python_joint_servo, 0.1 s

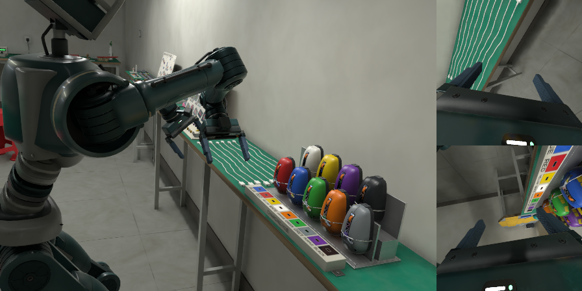R joints 111 6 -123 84 106 -109 -14, 448 -152 953, -13 -70 -70, 98 -18 -1, 110. L joints 77 50 -84 117 53 -67 -16, 510 144 901, 55 -19 -82, -84 -9 -54, 110. Torso joints 344. Base. Camera -214 -1002 1307, 57 77 -28, 82 -57 7
right.servo_j([1.934, 0.110, -2.143, 1.459, 1.847, -1.903, -0.250])
right.gripper.move(0.110)
left.servo_j([1.338, 0.867, -1.459, 2.041, 0.926, -1.176, -0.278])
left.gripper.move(0.110)
torso.move(0.344)
base.move(0.000, 0.000, 0.000)

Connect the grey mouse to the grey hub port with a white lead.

right.servo_j([1.933, 0.111, -2.144, 1.459, 1.846, -1.902, -0.250])
left.servo_j([1.469, 0.792, -1.630, 1.999, 1.016, -1.358, -0.348])
torso.move(0.345)
